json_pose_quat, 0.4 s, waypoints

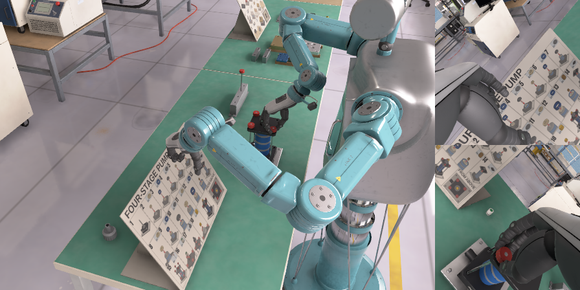R 339 -17 984, 1 1 -100, 98 21 1, 11, tips 5 35 122, 27 58 124, 5 63 125. L 506 386 1108, -5 -13 -99, -94 34 0, 44, tips 15 -6 124, 15 -87 125, 6 -44 74. Base. Camera 191 1106 1783, 24 -75 -62, -95 -30 0
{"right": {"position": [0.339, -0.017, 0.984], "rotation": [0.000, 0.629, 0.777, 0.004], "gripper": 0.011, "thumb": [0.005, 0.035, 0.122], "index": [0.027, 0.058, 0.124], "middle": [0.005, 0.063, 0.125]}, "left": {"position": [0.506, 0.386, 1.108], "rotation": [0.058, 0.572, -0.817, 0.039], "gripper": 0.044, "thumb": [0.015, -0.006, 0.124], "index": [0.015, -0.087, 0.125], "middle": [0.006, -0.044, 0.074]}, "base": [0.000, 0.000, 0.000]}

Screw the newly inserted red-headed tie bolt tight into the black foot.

{"right": {"position": [0.339, -0.019, 0.985], "rotation": [0.000, 0.632, 0.775, -0.001], "gripper": 0.000, "thumb": [0.024, 0.063, 0.109], "index": [0.021, 0.042, 0.118], "middle": [0.005, 0.047, 0.117]}, "left": {"middle": [0.006, -0.043, 0.074]}}
